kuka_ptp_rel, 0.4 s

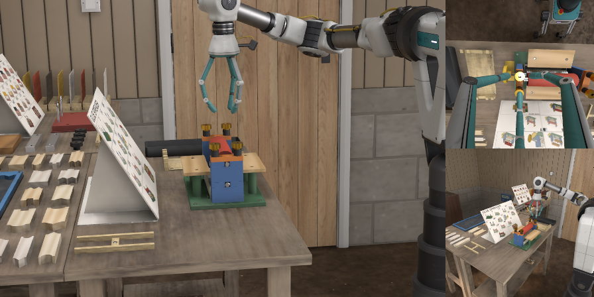R joints 69 71 -47 96 -96 111 142, 480 -408 207, -1 1 -100, 50 87 0, 50, tips 0 -31 200, 27 16 199, -27 16 199. Torso joints 329. Base. Camera 756 1594 588, -13 -96 -24, -99 14 -2

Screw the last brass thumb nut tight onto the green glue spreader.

PTP_REL {A1 5.00, A2 0.53, A3 -4.67, A4 -0.55, A5 1.70, A6 -0.05, A7 0.16}
GRIP(59.6)
SET_thumb({thumb_x 0.0, thumb_y -1.1, thumb_z 0.5})
SET_index({index_x 1.1, index_y 1.0, index_z 0.0})
SET_middle({middle_x -1.9, middle_y 0.1, middle_z 0.0})
SET_torso({t1 1.1})
